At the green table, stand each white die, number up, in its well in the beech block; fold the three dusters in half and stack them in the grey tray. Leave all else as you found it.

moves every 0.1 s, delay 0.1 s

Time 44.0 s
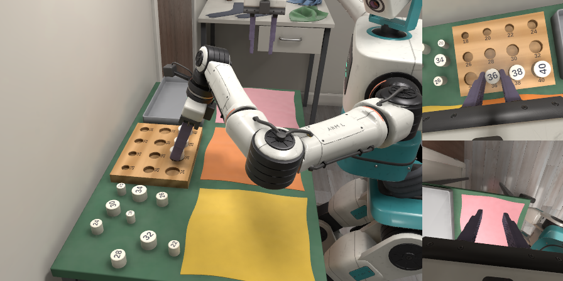C533 R543621565499600491599500488050e607572608 L480646457466594504513500599035e528597385

L500503500
L500502500
hold
hold
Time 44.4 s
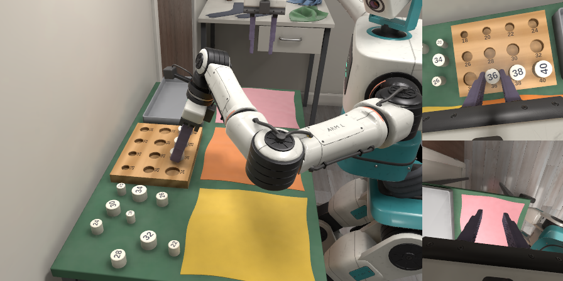C533 R543621565498600491599500488050e607572608 L480647457466594504513500599035e528598385

hold
L500500500500500500514
L500500500500500500508
hold
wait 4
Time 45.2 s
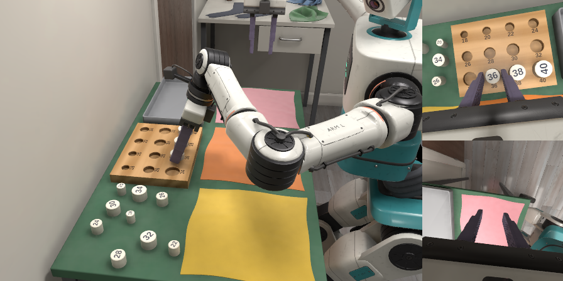C533 R543621565498600491599500488050e607572608 L480647457466594504513500599043e528598385

hold
L500496500
L500492499
L499487499
L497485496
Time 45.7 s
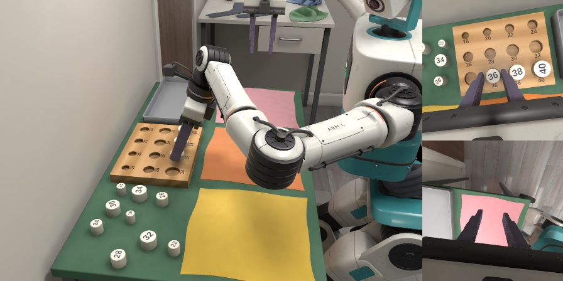C533 R543621565498600491599500488050e607572608 L479644457466594504513500599043e528596385

L493487488
L487490478
L481495469
L476499463
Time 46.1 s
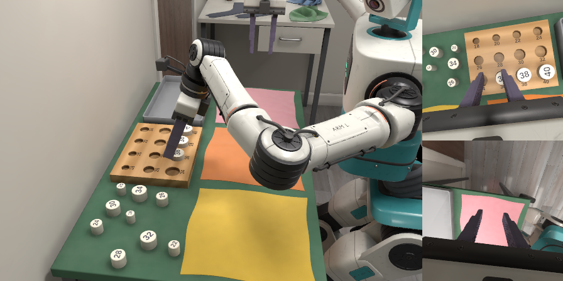C533 R543621565498600491599500488050e607572608 L474640448466594504513500599043e530595380

L475501460
L475501460
L478504464
L482507470e508499491
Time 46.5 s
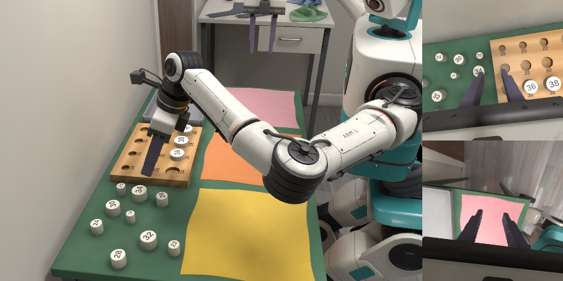C533 R543621565498600491599500488050e607572608 L464641431466594505513500599043e535597374

L488511481
L494513491
L498515496
L499514499
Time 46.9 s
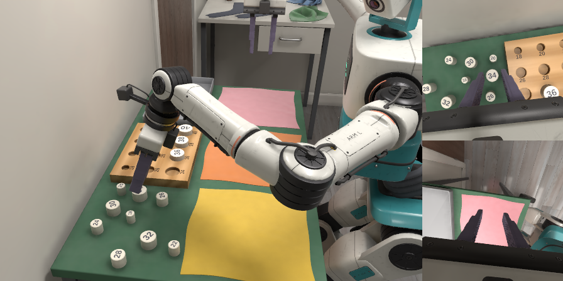C533 R543621565498600491599500488050e607572608 L460646425466594504513500599043e537597372

L500513500
L500512501
L500510500
L500506500
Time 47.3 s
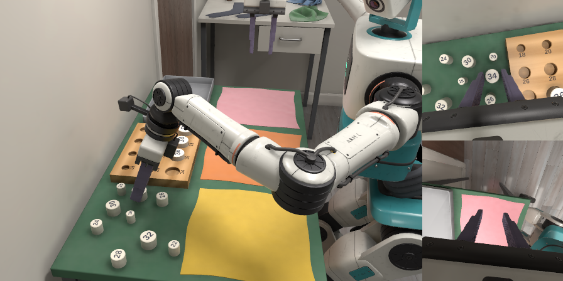C533 R543621565498600491599500488050e607572608 L460651425466594504513500599043e537599372

hold
L500501500
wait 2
L501500500500500500485
hold
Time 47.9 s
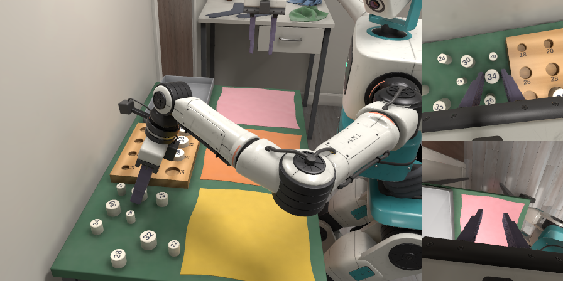C533 R543621565499600491599500488050e607572608 L460652425466594504513500599043e537599372

hold
hold
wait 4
L500497500
L500492500
